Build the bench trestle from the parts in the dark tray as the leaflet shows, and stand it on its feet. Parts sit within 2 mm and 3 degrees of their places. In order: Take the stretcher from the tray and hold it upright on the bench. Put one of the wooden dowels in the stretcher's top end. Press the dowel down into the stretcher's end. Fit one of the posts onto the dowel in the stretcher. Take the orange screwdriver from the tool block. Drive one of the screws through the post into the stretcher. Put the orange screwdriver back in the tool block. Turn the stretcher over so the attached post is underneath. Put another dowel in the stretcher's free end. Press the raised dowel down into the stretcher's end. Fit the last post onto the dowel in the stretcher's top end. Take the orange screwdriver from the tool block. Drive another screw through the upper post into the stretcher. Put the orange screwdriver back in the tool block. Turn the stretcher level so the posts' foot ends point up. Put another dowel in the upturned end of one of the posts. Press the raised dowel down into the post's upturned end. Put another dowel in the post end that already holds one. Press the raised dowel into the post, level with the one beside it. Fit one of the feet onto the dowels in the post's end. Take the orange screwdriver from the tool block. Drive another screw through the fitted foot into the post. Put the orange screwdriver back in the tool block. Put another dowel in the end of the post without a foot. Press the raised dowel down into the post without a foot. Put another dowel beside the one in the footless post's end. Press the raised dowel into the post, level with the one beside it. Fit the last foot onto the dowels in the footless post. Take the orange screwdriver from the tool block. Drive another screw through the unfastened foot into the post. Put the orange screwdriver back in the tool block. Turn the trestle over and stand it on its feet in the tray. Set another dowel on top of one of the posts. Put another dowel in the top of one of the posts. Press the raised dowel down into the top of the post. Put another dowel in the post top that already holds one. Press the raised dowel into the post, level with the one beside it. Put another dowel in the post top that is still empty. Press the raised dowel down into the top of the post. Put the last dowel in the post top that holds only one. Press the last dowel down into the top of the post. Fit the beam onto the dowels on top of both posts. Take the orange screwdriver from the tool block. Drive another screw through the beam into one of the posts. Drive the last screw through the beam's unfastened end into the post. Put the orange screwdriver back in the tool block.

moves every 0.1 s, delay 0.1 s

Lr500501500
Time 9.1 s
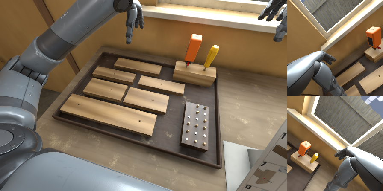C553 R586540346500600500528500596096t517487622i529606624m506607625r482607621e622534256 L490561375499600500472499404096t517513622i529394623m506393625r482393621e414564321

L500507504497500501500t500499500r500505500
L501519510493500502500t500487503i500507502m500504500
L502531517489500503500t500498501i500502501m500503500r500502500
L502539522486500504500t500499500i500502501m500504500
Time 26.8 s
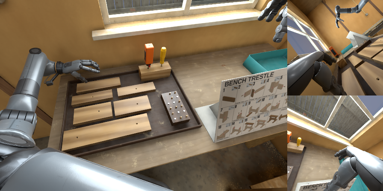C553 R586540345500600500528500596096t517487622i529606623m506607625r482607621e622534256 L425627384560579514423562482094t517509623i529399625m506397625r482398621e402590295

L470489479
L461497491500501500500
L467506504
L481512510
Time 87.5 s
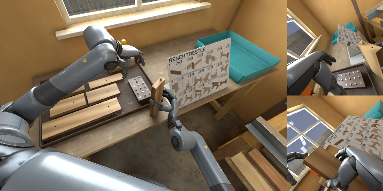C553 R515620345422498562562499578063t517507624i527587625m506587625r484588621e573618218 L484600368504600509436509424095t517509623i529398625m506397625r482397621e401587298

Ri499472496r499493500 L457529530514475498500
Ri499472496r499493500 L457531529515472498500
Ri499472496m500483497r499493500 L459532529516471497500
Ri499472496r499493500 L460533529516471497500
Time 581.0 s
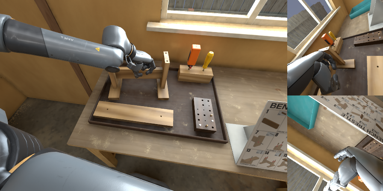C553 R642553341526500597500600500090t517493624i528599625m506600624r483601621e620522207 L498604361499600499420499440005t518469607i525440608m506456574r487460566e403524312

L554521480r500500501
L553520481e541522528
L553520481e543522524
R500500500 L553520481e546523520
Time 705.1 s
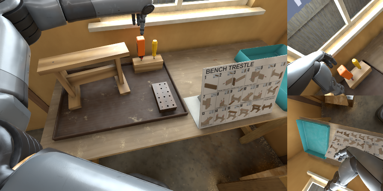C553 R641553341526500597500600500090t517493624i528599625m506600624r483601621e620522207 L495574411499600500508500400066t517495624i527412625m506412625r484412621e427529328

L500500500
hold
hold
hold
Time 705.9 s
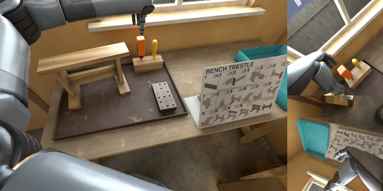C553 R641553341526500597500600500090t517493624i528599625m506600624r483601621e620522208 L495574411499600500508500400066t517495624i527412625m506412625r484412621e427529328

done
